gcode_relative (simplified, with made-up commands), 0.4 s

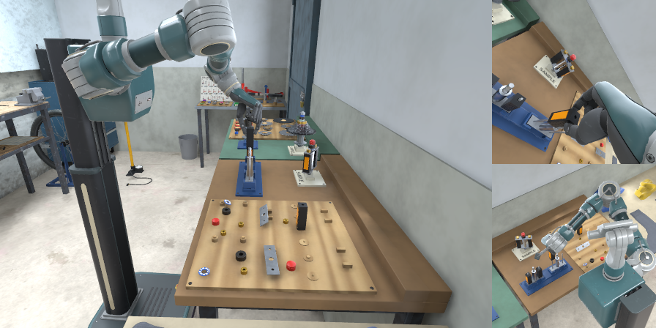R 452 37 187, 2 -25 -97, 100 3 1, 9, tips 15 30 124, 15 63 125, 6 44 63, -10 42 56, -22 42 51. Base. Camera 498 -869 440, -6 92 -38, 100 7 1

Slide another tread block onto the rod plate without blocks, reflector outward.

G91 G1 X0.4 Y0.1 Z-8.0 A0.0 B0.0 C0.0 S0.0
